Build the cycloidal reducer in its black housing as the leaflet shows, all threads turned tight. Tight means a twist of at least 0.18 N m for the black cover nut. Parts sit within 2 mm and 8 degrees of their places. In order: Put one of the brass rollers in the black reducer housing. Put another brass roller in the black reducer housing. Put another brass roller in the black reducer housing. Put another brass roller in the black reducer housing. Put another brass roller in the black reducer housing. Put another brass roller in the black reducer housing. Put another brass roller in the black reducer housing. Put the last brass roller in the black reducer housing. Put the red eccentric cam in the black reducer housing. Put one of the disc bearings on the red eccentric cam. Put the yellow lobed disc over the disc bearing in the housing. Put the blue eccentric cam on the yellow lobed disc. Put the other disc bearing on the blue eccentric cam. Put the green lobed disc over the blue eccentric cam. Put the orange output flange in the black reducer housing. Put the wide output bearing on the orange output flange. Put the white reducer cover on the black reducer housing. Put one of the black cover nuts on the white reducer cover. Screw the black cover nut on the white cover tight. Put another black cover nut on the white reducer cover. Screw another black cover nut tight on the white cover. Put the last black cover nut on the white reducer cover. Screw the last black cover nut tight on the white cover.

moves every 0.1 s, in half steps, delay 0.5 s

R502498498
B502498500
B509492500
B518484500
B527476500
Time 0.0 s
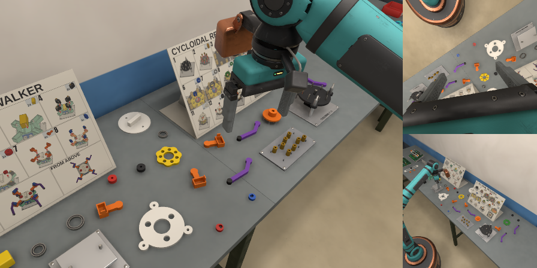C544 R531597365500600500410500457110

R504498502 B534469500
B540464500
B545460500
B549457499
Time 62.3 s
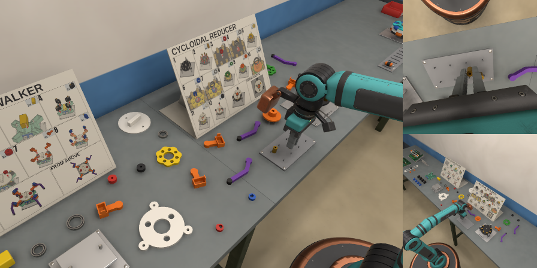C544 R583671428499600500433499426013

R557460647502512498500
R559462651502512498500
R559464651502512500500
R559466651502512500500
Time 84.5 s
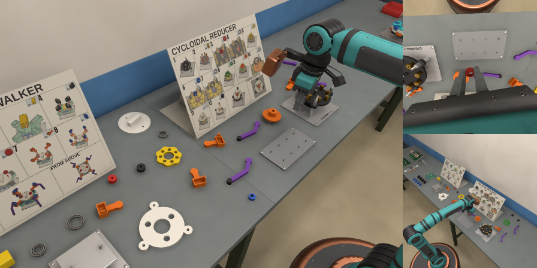C544 R590652454499600500456499410019

R576520605502440498500
R559540581502452498500
R541558555502462498500
R523568530502474498500
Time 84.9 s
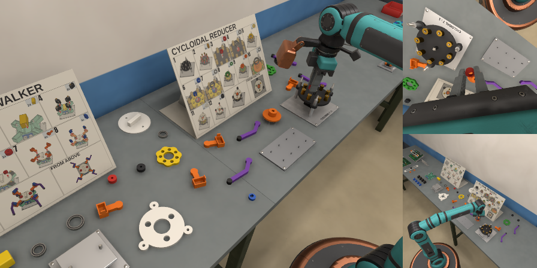C544 R606650476498600500507500400019

R512566514
R504548504
hold
R500510498
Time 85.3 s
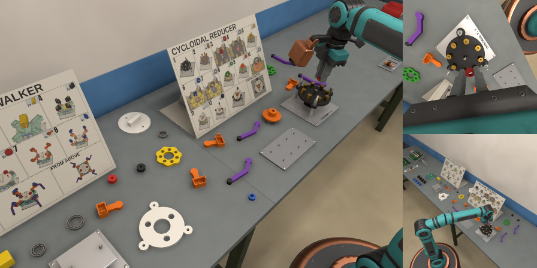C544 R617655491499600500537500407019

hold
hold
hold
R500500498
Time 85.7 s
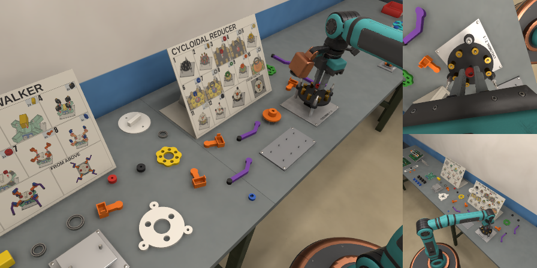C544 R618664493500600500542501409019

R500504498
R500506498
R500508498
R500508498
R500508498
R500512498
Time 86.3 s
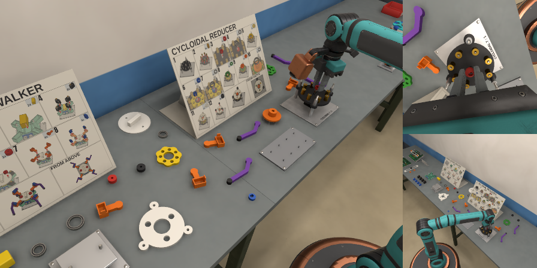C544 R618665493500600500542501409019

R500518498
R500520498
R500518498
R500512498
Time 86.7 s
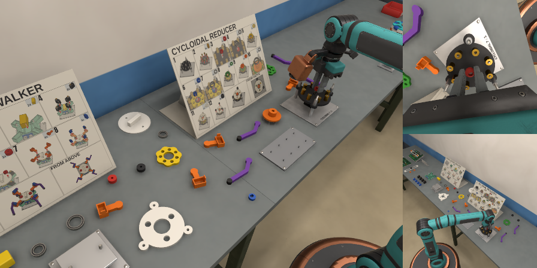C544 R618667493499600500542501409019

R500508498
hold
hold
hold
